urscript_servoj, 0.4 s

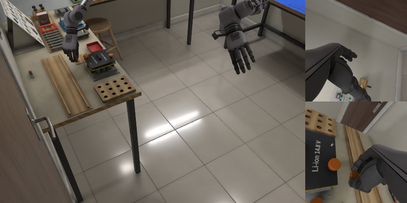R joints -14 42 72 76 -33 -48, 335 -549 884, 0 -1 -100, 97 23 0, 19, tips 15 28 124, 22 61 125, 5 62 125, -12 41 58, -27 39 53. L joints -10 20 122 159 57 -169, 480 333 1119, 34 53 -78, -92 2 -39, 96, tips 15 12 123, 26 -105 124, 5 -106 125, -16 -106 122, -40 -102 103. Torso joints 698. Base. Camera 1427 305 1778, -68 -25 -69, -32 95 -2
servoj([-0.2385, 0.7319, 1.2519, 1.3292, -0.5690, -0.8292]) # right
rq_move(206) # right
set_thumb([0.015, 0.028, 0.124]) # right
set_index([0.022, 0.061, 0.125]) # right
set_middle([0.005, 0.062, 0.125]) # right
set_ring([-0.012, 0.041, 0.058]) # right
set_little([-0.027, 0.039, 0.053]) # right
servoj([-0.1735, 0.3476, 2.1325, 2.7718, 0.9886, -2.9551]) # left
rq_move(0) # left
set_thumb([0.015, 0.012, 0.123]) # left
set_index([0.026, -0.105, 0.124]) # left
set_middle([0.005, -0.106, 0.125]) # left
set_ring([-0.016, -0.106, 0.122]) # left
set_little([-0.040, -0.102, 0.103]) # left
set_torso([0.698])
set_base([0.000, 0.000, 0.0000])

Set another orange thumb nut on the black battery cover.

servoj([-0.2085, 0.8867, 1.2822, 1.6503, -0.9598, -1.4062]) # right
rq_move(246) # right
set_thumb([0.016, 0.045, 0.119]) # right
set_index([0.021, 0.053, 0.122]) # right
set_middle([0.005, 0.053, 0.121]) # right
set_ring([-0.012, 0.042, 0.056]) # right
set_little([-0.028, 0.040, 0.051]) # right
servoj([-0.1748, 0.3499, 2.1336, 2.7716, 0.9893, -2.9538]) # left
